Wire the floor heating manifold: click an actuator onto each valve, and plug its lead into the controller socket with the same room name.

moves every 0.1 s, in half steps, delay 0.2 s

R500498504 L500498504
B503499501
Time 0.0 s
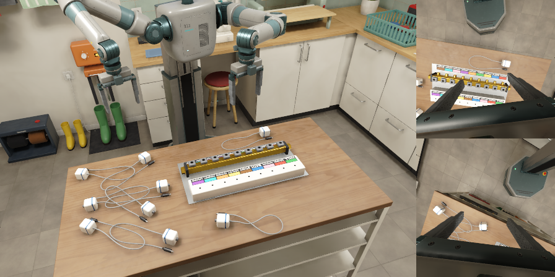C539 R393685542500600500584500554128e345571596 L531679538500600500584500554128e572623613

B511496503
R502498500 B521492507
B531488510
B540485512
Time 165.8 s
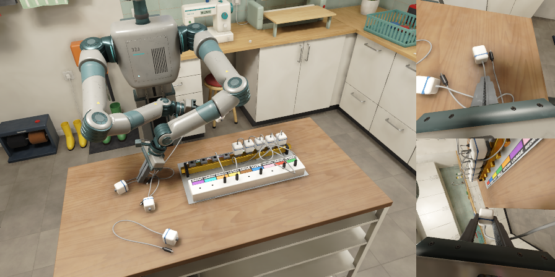C539 R501709554595530513467588535039e384668484 L412740480448585493457482588003e519657520

L498490502507500492500
L496482500511500487500
L494476500515500481500
L492474499515500479500
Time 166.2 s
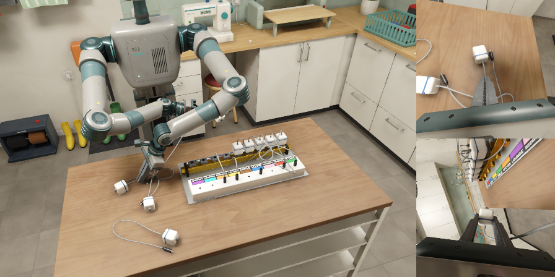C539 R501709554595530513467588535039e384668484 L412740480450586494457481588003e518656519

L494476500515498481500
L496482502511498487500
L498488502507500492500
hold
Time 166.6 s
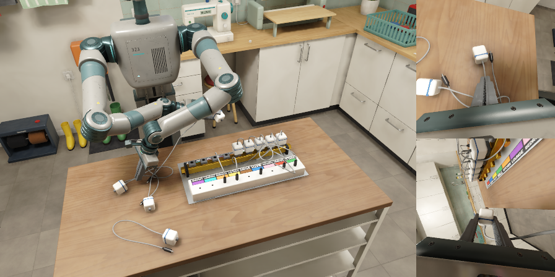C539 R501709554595530513467588535039e384668485 L411736479460592502454478586003e510650515

hold
hold
hold
hold
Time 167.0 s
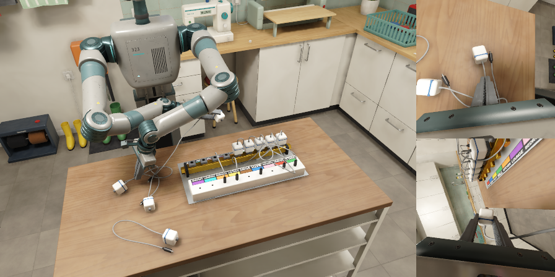C539 R501709554595530513467588535039e384668485 L411735479463593505453477585003e507648514

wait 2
R509498513 L500498502502500502500
R520498525500498500500 L500498502508500505500
R531498538500496500500 L500496504514500507500
R539496547500496500500 L500496504519500509500
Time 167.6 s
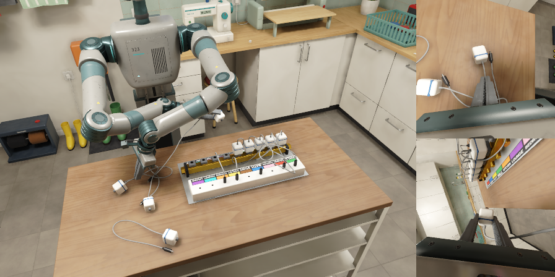C539 R502709554595530513467588535039e384668485 L411735479463593505454477585003e508648514

R543496551500496500500 L500494502523500512500
R544496553500494500500 L500496502525500514500
R548496555500494500500e566498525 L500496502525500514500
R554498560500494500500e572496529 L500496502523500512500
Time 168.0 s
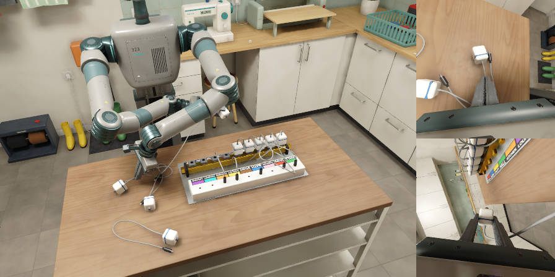C539 R508709562594530515466588535039e394669488 L411734479458590515455465582003e507653515

R564500567500494500500 L500496502520500507500
R567500569500492500500 L498496504514500505500
R558500560
R541500545500496500500
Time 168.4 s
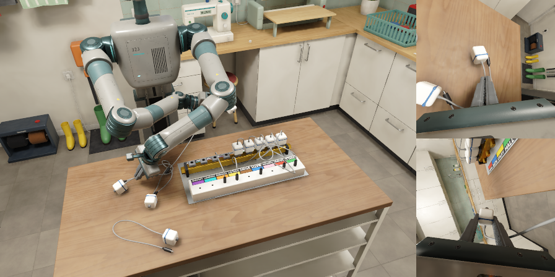C539 R518709572593530519465588533039e407669493 L411734479452583529458450576003e505659515

R522498526
hold
hold
hold
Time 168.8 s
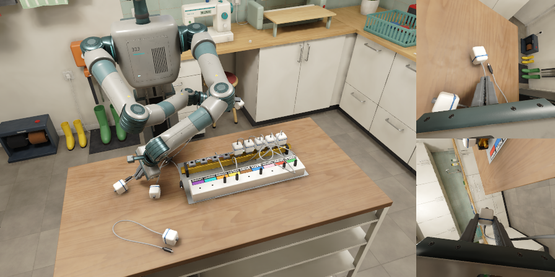C539 R527709581593530522464587532039e417670499 L411734480451581531459447574003e504660515

hold
hold
hold
hold
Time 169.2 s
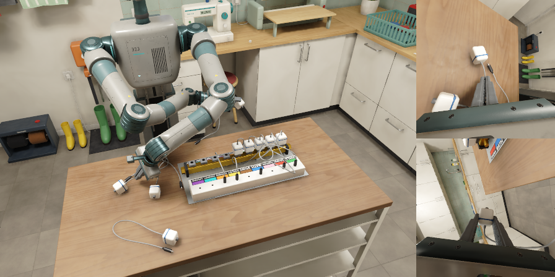C539 R527709581593530522464588532039e417670499 L411734479451581531459447574003e504660515

hold
hold
R498498502
hold
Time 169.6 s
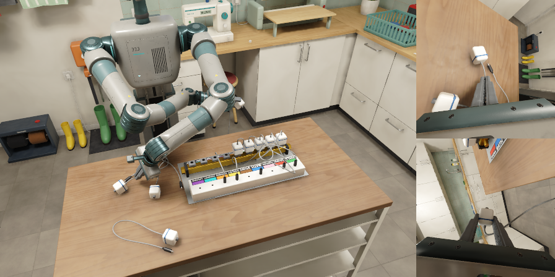C539 R527709581593530522464588532039e417670499 L411734479451582531459447574003e504660515

hold
hold
hold
hold
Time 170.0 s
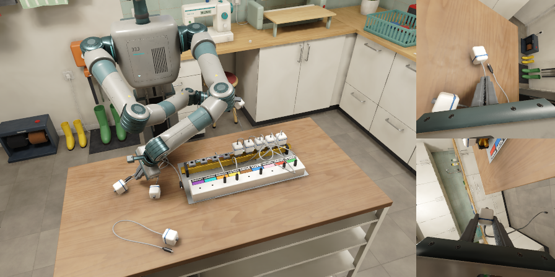C539 R527709581593530522464588532039e417670499 L411734479451582531459447574003e504660515

hold
hold
hold
hold
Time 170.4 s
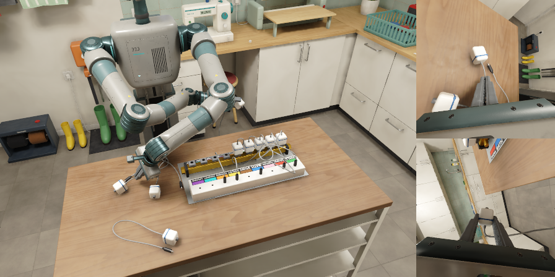C539 R527709581593530522464588532039e417670499 L411734479451582531459447574003e504660515

hold
hold
hold
hold
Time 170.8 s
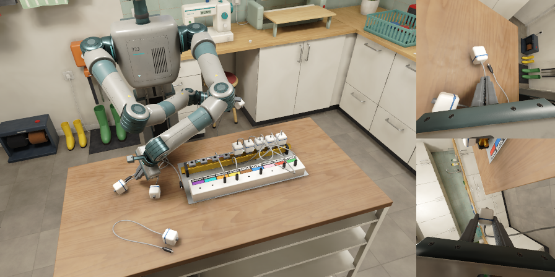C539 R527709581593530522464588532039e417670499 L411734479451582531459447574003e504660515

hold
hold
hold
hold
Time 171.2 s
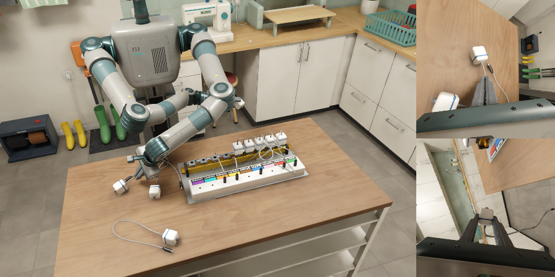C539 R527709581593530522464588532039e417670499 L411734479451582531459447574003e504660515

hold
hold
hold
hold
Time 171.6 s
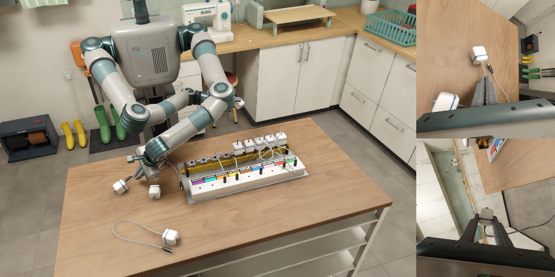C539 R527709581593530522464588532039e417670499 L411734479451582531459447574003e504660515

hold
hold
hold
hold
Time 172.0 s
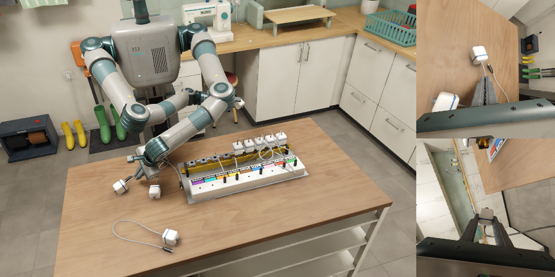C539 R527709581593530522464588532039e417670499 L411734479451582531459447574003e504660515

hold
hold
hold
hold
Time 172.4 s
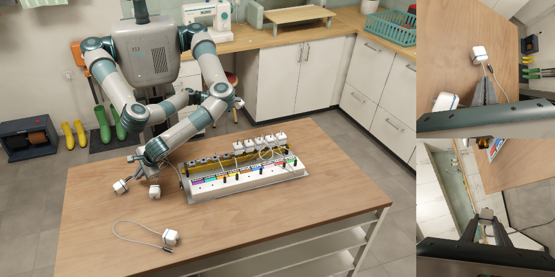C539 R527709581593530522464588532039e417670499 L411734479451582531459447574003e504660515

hold
hold
hold
hold
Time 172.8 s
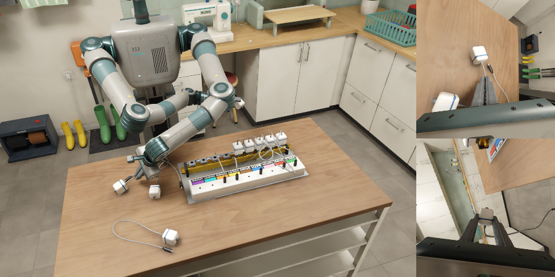C539 R527709581593530522464588532039e417670499 L411734479451582531459447574003e504660515

hold
hold
hold
hold
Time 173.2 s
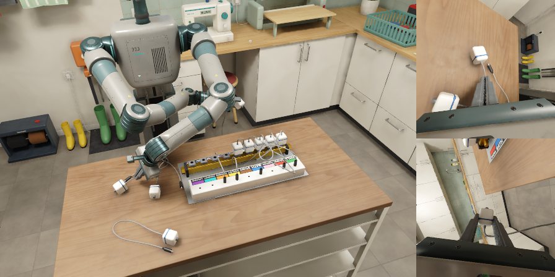C539 R527709581593530522464588532039e417670499 L411734479451582531459447574003e504660515

hold
hold
hold
hold
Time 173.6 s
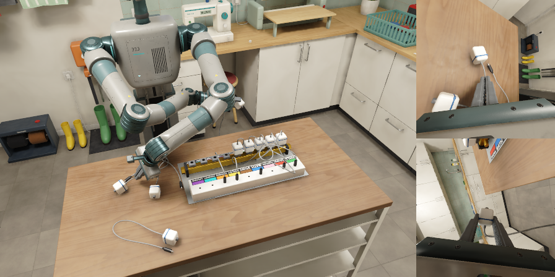C539 R527709581593530522464588532039e417670499 L411734479451582531459447574003e504660515

hold
hold
hold
hold
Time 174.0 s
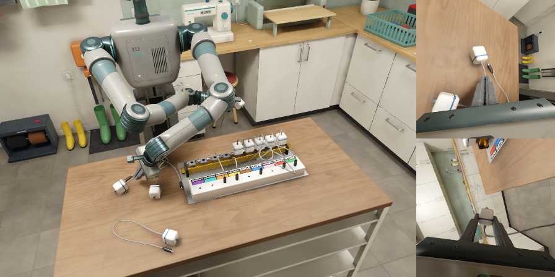C539 R527709581593530522464588532039e417670499 L411734479451582531459447574003e504660515

hold
hold
hold
hold
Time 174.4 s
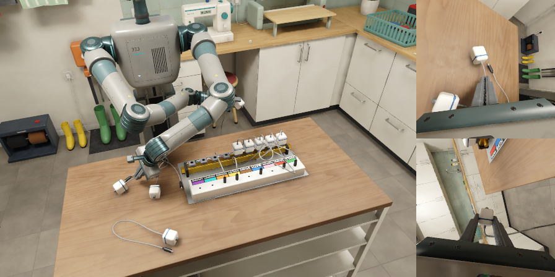C539 R527709581593530522464588532039e417670499 L411734479451582531459447574003e504660515

hold
hold
hold
hold
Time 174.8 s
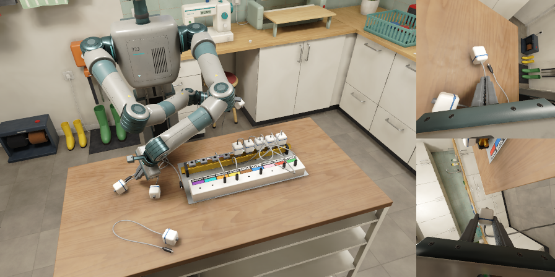C539 R527709581593530522464588532039e417670499 L411734479451582531459447574003e504660515

hold
hold
hold
hold
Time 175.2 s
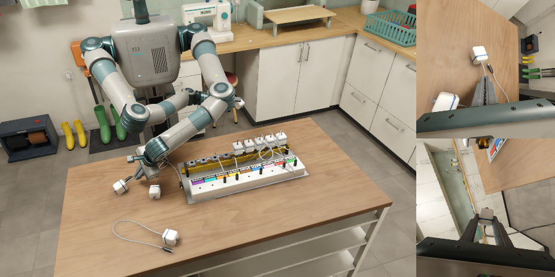C539 R527709581593530522464588532039e417670499 L411734479451582531459447574003e504660515

hold
hold
hold
hold
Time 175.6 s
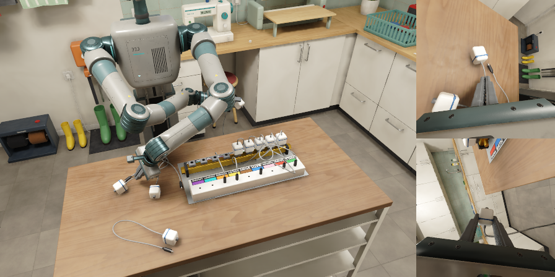C539 R527709581593530522464588532039e417670499 L411734479451582531459447574003e504660515

hold
hold
hold
hold
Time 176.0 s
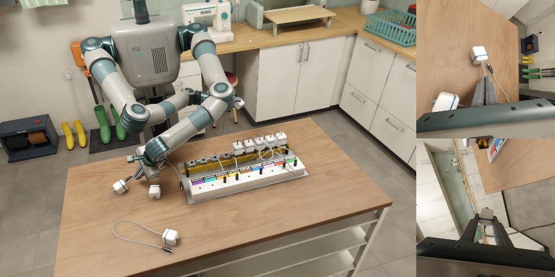C539 R527709581593530522464588532039e417670499 L411734479451582531459447574003e504660515

hold
hold
hold
hold
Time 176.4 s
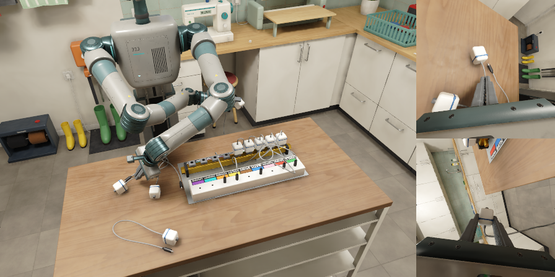C539 R527709581593530522464588532039e417670499 L411734479451582531459447574003e504660515

hold
hold
hold
hold
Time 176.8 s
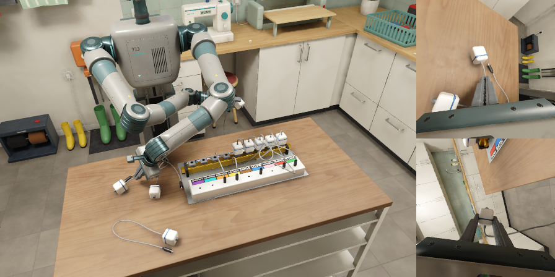C539 R527709581593530522464588532039e417670499 L411734479451582531459447574003e504660515

hold
hold
hold
hold
